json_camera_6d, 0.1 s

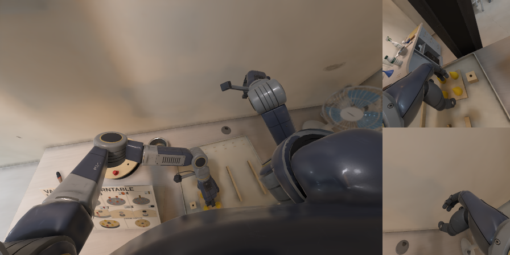R 228 -156 534, 13 15 98, 27 -96 11, 36, tips 15 21 124, 23 72 125, 7 72 125, -10 40 66, -22 39 59. L 63 320 617, 0 54 84, -46 -75 48, 58, tips 15 -10 124, 23 -84 125, 6 -83 125, -10 -40 66, -21 -39 60. Base. Head -17 57. Camera 787, 0 -54 -84
{"right": {"position": [0.228, -0.156, 0.534], "rotation": [-0.955, -0.249, 0.164, 0.269, -0.956, 0.114], "gripper": 0.036, "thumb": [0.015, 0.021, 0.124], "index": [0.023, 0.072, 0.125], "middle": [0.007, 0.072, 0.125], "ring": [-0.010, 0.040, 0.066], "little": [-0.022, 0.039, 0.059]}, "left": {"position": [0.063, 0.320, 0.617], "rotation": [-0.888, 0.387, -0.248, -0.459, -0.748, 0.479], "gripper": 0.058, "thumb": [0.015, -0.010, 0.124], "index": [0.023, -0.084, 0.125], "middle": [0.006, -0.083, 0.125], "ring": [-0.010, -0.040, 0.066], "little": [-0.021, -0.039, 0.060]}, "base": [0.000, 0.000, 0.000], "head": [-0.305, 0.996]}

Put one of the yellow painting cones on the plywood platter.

{"right": {"position": [0.228, -0.156, 0.535], "rotation": [-0.954, -0.249, 0.164, 0.269, -0.956, 0.114], "gripper": 0.036, "thumb": [0.015, 0.021, 0.124], "index": [0.023, 0.072, 0.125], "middle": [0.007, 0.072, 0.125], "ring": [-0.010, 0.040, 0.065], "little": [-0.021, 0.039, 0.059]}, "left": {"position": [0.063, 0.322, 0.620], "rotation": [-0.888, 0.390, -0.245, -0.460, -0.748, 0.478], "gripper": 0.058, "thumb": [0.015, -0.010, 0.124], "index": [0.024, -0.084, 0.125], "middle": [0.006, -0.083, 0.125], "ring": [-0.010, -0.040, 0.066], "little": [-0.021, -0.039, 0.059]}, "base": [0.000, 0.000, 0.000], "head": [-0.304, 0.995]}
